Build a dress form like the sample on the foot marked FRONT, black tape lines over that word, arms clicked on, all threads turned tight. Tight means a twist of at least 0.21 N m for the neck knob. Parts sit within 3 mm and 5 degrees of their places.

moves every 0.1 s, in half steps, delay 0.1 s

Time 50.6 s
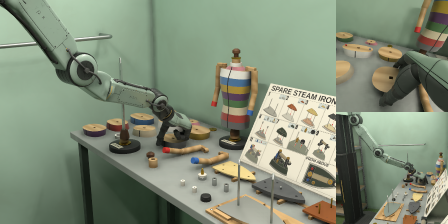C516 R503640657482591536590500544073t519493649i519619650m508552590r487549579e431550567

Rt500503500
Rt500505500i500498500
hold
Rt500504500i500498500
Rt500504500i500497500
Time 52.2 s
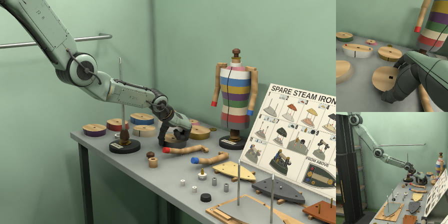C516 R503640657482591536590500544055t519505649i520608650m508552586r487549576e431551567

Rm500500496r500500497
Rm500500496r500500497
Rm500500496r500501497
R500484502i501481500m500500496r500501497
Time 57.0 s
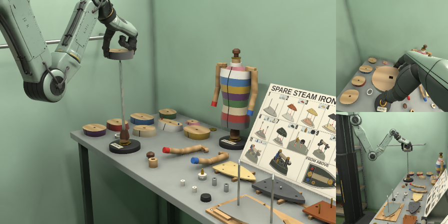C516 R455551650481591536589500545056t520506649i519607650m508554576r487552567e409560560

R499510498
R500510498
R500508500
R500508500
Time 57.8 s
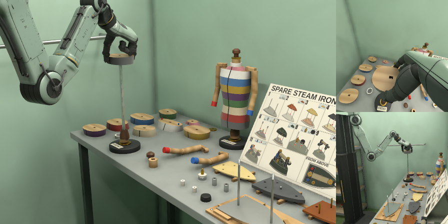C516 R455555650481591536589500545056t520506649i519607650m508554576r487552567e407562557

hold
hold
hold
R500522500
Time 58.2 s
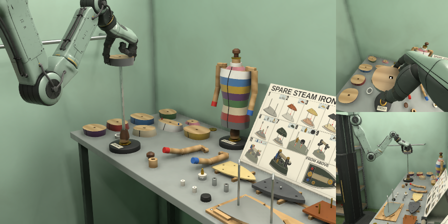C516 R455556650481591536589500545056t520506649i519607650m508554576r487552567e407562556

R500548500
R500570500500498500500
R500586500
R499598498
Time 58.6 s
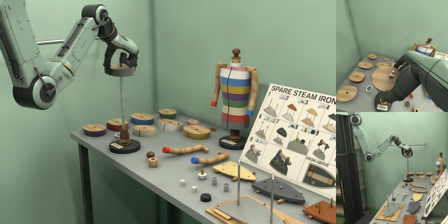C516 R455571650481592535589501546056t520506649i519607650m508554576r487552567e403564549

R499604498502498499500
R500606500
R500606500
R500606498500498500500
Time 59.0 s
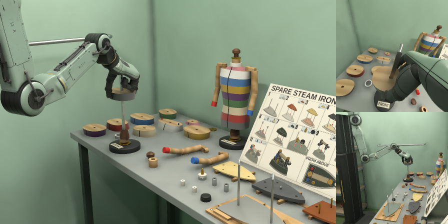C516 R455597650480591535588501548056t520506649i519608650m508554576r487552567e398566541

R500604498
R500592498
R500576500502500499500
R500556500
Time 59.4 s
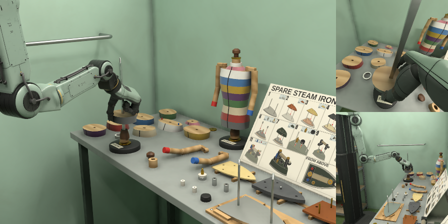C516 R455616650480591535587500549056t520506649i519608650m508554576r487552567e396566539

R500538498
R500520498500500500500
Rt500515500i501486500
Rt500505500i500495500
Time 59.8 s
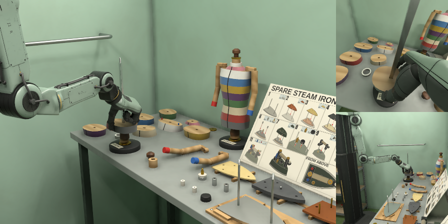C516 R455620650480591536587500549056t520506649i519608650m508554576r487552567e396566539

Rt500499500i500501500
hold
Rt500499500
Ri500500501
Rt500498500i500502500
Rt500492500i500507500m500499504r500499504
Rt500492500i500508500m500500507r500498506
Rt500495500i500504500m500500507r500499507
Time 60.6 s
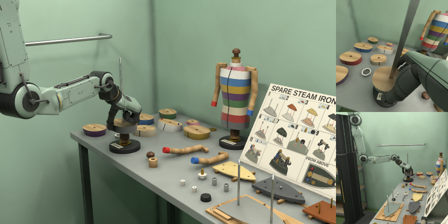C516 R455620650480591536587500549067t519498649i519615650m508553578r487551569e396566539

Rm500500507r500499507
Rm500499506r500499506
Rm500499505
Rr500499502
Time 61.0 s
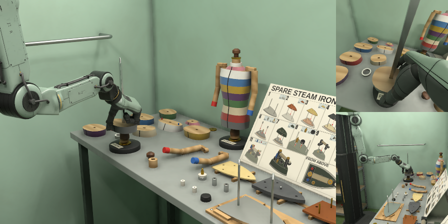C516 R455620650480591536587500549070t519495649i519617650m508553588r487549578e396566539

hold
R500496498r500500501
R510470486
R522444470500502500500
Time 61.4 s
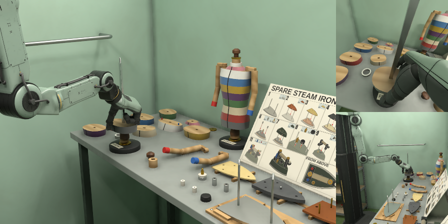C516 R456615648480591536587500549070t519495649i519617650m508552589r487549580e396566538

R543434461500506500500
R560436459500512500500
R574442467500520500500
R586448478498524500500
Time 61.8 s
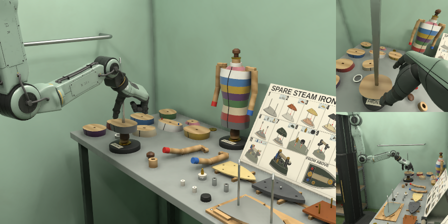C516 R468603640483591538591500540070t519495649i519617650m508552589r487549580e397566537

R590450485498526500500
R592450488498530500500
R590450487500530500500
R590452487500528500500
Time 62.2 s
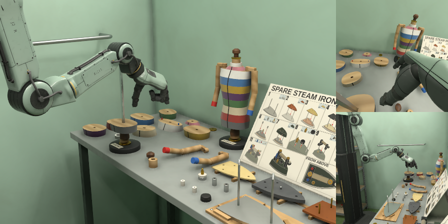C516 R488592637491591541598501520070t519495649i519617650m508552589r487549580e406564545

R590452485498528500500
R590452487499528498500
R585454490499528498500
R579456489498526500500
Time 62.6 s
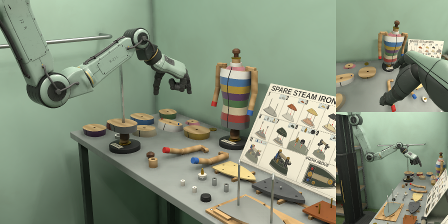C516 R510581634501591541600500497070t519495649i519617650m508552589r487549580e417560553

R566462492498522500500
R551472494500516498500
R528484495500510498500
hold
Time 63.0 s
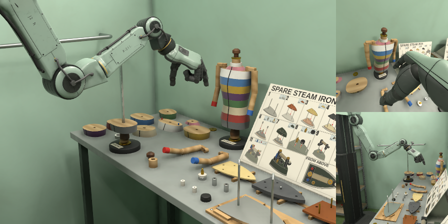C516 R520576632505591541599500487070t519495649i519617650m508552589r487549580e424557558

hold
hold
hold
B501500505
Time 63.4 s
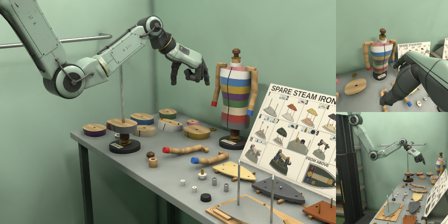C516 R519576632506591541599500486070t519495649i519617650m508552589r487549580e424557558

B503500513
B505500523
R499502504 B507500532
B508500539
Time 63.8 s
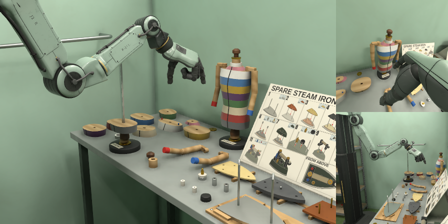C516 R514576642503591541600500493070t519495649i519617650m508552589r487549580e423557562

R500500502 B510500546
B512501552
B513501558
R500500502 B513501561
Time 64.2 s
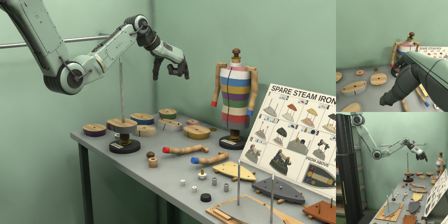C516 R494576669495591541599500511070t519495649i519617650m508552589r487549580e421557572

B513501562
B514501563
R498500500 B514501563
B513501561
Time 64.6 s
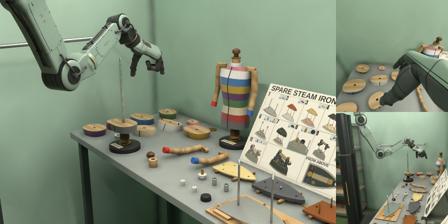C516 R468576693488591539595500530070t519495649i519617650m508552589r487549580e415557584

B513501558
B512501553
B510501547
R502500499 B509501540
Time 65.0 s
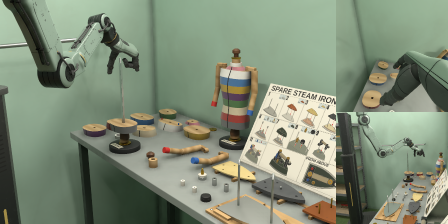C516 R447576707482591537590500543070t519495649i519617650m508552589r487549580e409557592

B507500533
B505500525
B504500516
R503498497 B502500507
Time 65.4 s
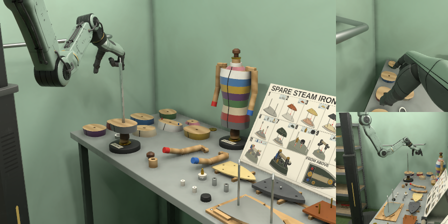C516 R434576714479591535586500550070t519495649i519617650m508552589r487549580e405557596

hold
hold
hold
hold
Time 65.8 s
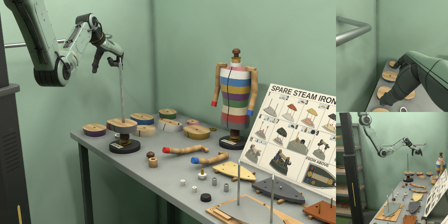C516 R434576713479591535586500551070t519495649i519617650m508552589r487549580e405557596

R500500502
hold
hold
hold
R505534503500498500500
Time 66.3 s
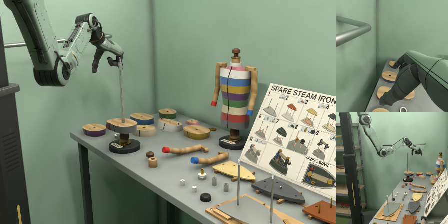C516 R434576714479591535586500551070t519495649i519617650m508552589r487549580e406557596

R508572508500496500500
R512592509500494500500
R514600512500492500500
R514604510502494500500
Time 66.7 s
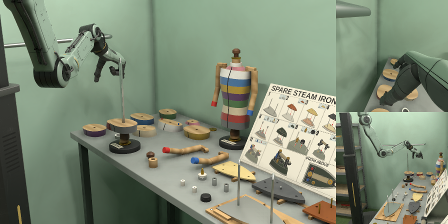C516 R436591715478591534584500554070t519495649i519617650m508552589r487549580e406558594

R512604509502494499500
R512602509500494498500
R512600509500494500500
R511594507502496500500
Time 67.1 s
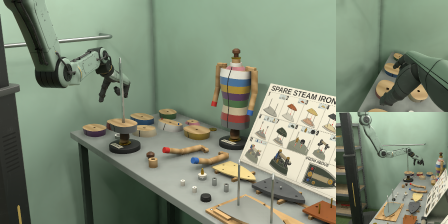C516 R439617718476592532581501559070t519495649i519617650m508552589r487549580e408557596

R509582504502498500500
R505562503502498499500
R501542502
R500524498500500500500
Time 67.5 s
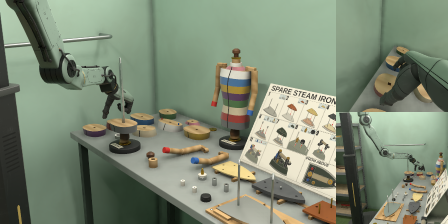C516 R440631719475591532580500561070t519495649i519617650m508552589r487549580e410555600

hold
hold
R500500500
hold
hold
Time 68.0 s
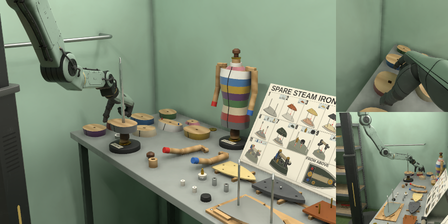C516 R440632719475591532580500561070t519495649i519617650m508552589r487549580e410554600

hold
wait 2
R500510498
R500522498
R500526500500502500500
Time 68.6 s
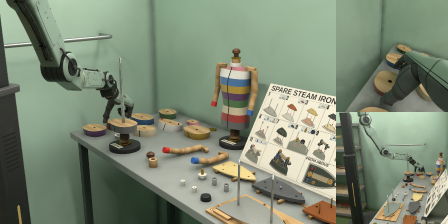C516 R440635718475591532580500561070t519495649i519617650m508552589r487549580e410554601

R500526500
R500522498
R500516498
R500508500
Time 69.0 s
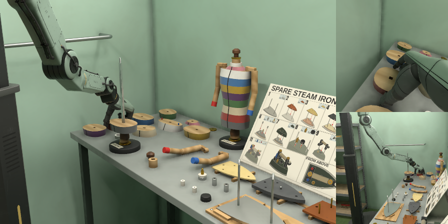C516 R441640718475591532580500560070t519495649i519617650m508552589r487549580e411553603

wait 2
Rt500502500
Rt500505500i500496500
hold
Rt500504500
Rt500504500i500497500
Rt500504500
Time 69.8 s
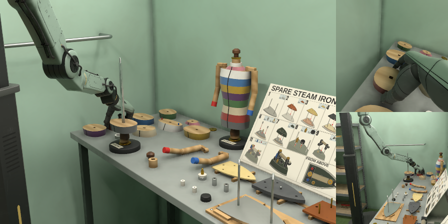C516 R440640718476591532580500560059t519504649i519611650m508552589r487549580e411552604

Rt500504500i500497500
Rt500504500i500497500
Rt500504500
Rt500499500i500497500
Rt500501500i500501500
Rt500508500i500494500m500500499r500500499
Rt501516500i501487501m500500496r500500496
Rt501520499i502481500
Rm500500496r500500496
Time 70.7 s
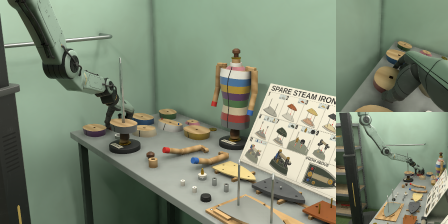C516 R440640718476591532580500560053t520508649i519607650m508552586r487549576e411552604

Rt501520499i502480500m500500496r500500497
Rm500500496r500500497
Rm500500496r500501497
Rm500500496r500501497
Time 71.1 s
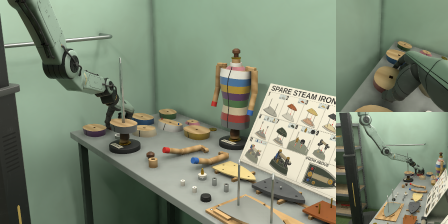C516 R441640718476591532580500560052t520508649i520607650m508553581r487549572e411552604

R500494500
R500466500i501481500m500500497r500501497
R500436500
R500430500m500501498r500501498
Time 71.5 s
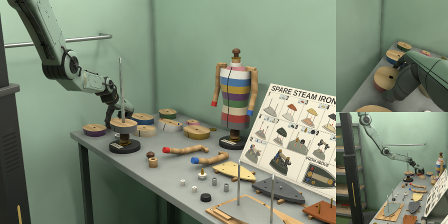C516 R441635718476591532580500560053t519508649i520607650m508553577r487550569e410555600

R498440500
R500466500
hold
R501498502
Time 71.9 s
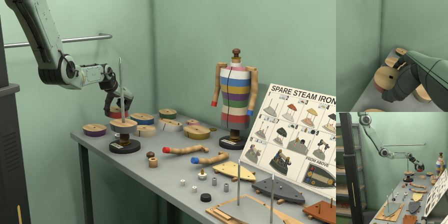C516 R440625718476591532580500560053t519508649i520607650m508554576r487551568e409556597

hold
hold
hold
B500500504
